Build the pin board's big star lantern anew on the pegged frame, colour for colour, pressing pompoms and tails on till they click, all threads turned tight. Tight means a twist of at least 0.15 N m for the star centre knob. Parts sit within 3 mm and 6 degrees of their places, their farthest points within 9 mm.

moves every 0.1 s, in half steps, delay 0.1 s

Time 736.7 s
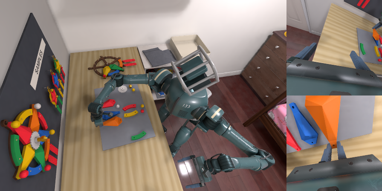C553 R436747370500600500524500403018e461708440 L557717288424564492479487597110e667709302

B488482500
B485476500
B482471501
B480467501
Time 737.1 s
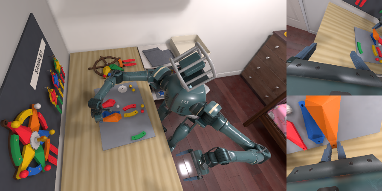C553 R435747379500600500525500403018e460708448 L555717297424564492479487597110e666709310

B478465501
B477464500
B477463500
B477464500
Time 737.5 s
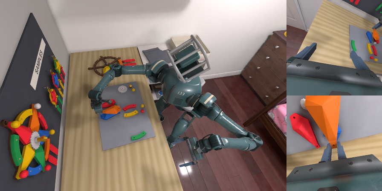C553 R432748396500600499525499403018e457708464 L552717314424564492479487597110e663709327

B479466501
B481469501
B483473501
B486478500
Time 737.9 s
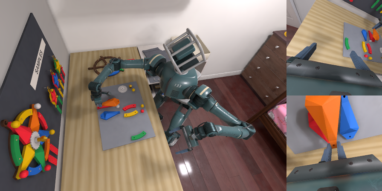C553 R429748412500600499525499403018e453708480 L550717330424564492478487597110e660709344

B490484500
B494490500
hold
hold
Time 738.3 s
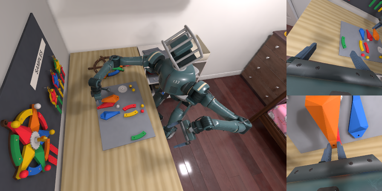C553 R428748419500600499525499403018e452708489 L548717337424564492478487597110e659709352

hold
hold
hold
R499500514500504500500
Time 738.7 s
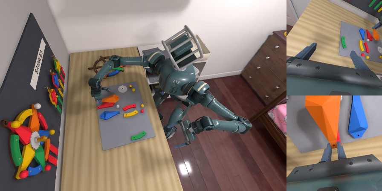C553 R428748419500600499525499403018e452708489 L548717337424564492478487597110e659709352

R495500530500508500500
R491500557500512500500
R487500577500518500500
R485502597500524498500
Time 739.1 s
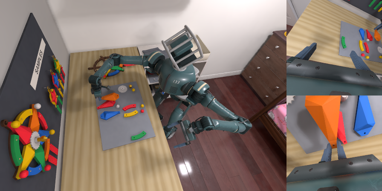C553 R426748427500600499519499402018e452709495 L548717337424564492478487597110e659709352

R484502609500526498500
R483500617500526498500
R481500617500528500500
R482500615502528500500
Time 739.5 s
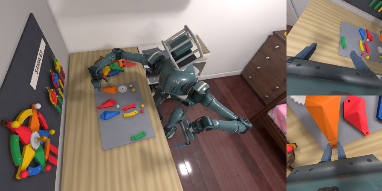C553 R423748450500600499500499400018e454710514 L548717337424564492478487597110e659709352

R482500615502528500500
R482500615500526500500
R481502617500526500500
R481502617500528498500
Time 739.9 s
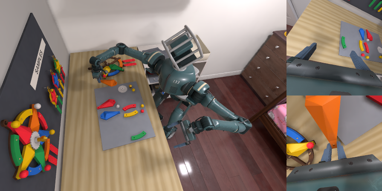C553 R419748473500600499480499402018e461710531 L548717337424564492478487597110e659709352

R482500615502528498500
R482500615502528500500
R482500615502528500500
R481500617500528500500
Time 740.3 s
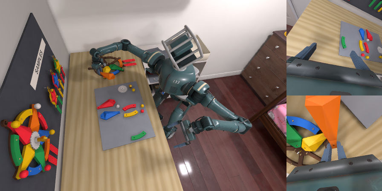C553 R414748497500600500461500408018e470709544 L548717337424564492478487597110e659709352

R481500617500526500500
R483502617500526502500
R484502615502528502500
R484500615502528500500
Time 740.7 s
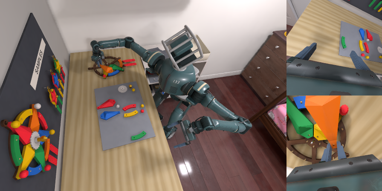C553 R411749521500600499444499417018e477708552 L548717337424564492478487597110e659709352

R482500615502528500500
R481500617502528500500
R481500617502528500500
R482500615502526500500
